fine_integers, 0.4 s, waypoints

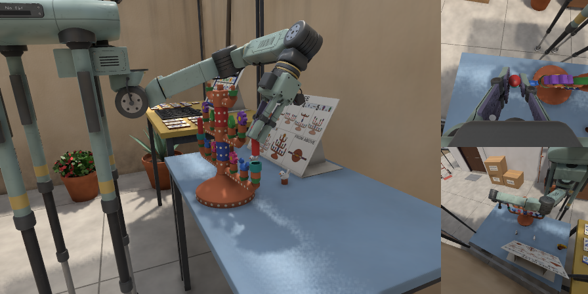R 480 -448 242, -55 -5 -83, -10 99 0, 18. Base. Camera 184 -1040 408, 31 91 -29, 94 -34 -5
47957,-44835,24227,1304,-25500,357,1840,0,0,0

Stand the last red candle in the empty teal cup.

47952,-44840,22060,1172,-25440,410,874,2,-7,0
